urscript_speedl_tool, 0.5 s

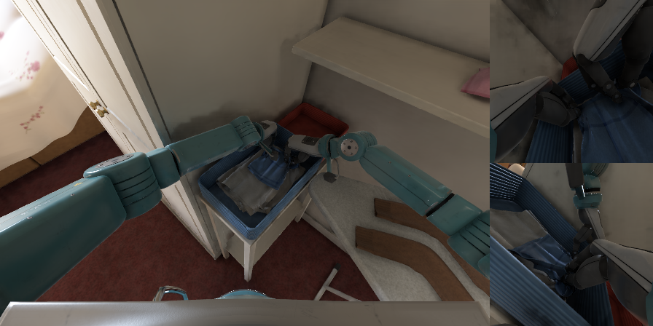R 143 561 415, -17 97 15, -75 -23 62, 0, tips 17 40 125, 23 52 126, 6 49 126. L 79 566 477, 12 98 12, -45 17 -88, 0, tips 20 -45 123, 20 -58 124, 5 -47 124. Base. Head 0 54. Camera 1427, 0 81 58, 100 0 0

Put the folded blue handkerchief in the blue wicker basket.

speedl(in_tool([0.000, 0.008, 0.001, -0.01, 0.01, 0.00]), a=5) # right
rq_move(206) # right
set_thumb([-0.005, -0.062, 0.019]) # right
set_index([0.002, 0.047, 0.009]) # right
set_middle([0.000, 0.037, 0.008]) # right
speedl(in_tool([0.002, 0.002, 0.003, 0.00, 0.00, 0.00]), a=5) # left
rq_move(195) # left
set_thumb([-0.006, 0.059, 0.016]) # left
set_index([0.001, -0.032, 0.009]) # left
set_middle([-0.001, -0.039, 0.006]) # left
set_base([0.000, 0.000, 0.000])
set_head([0.00, 0.00])
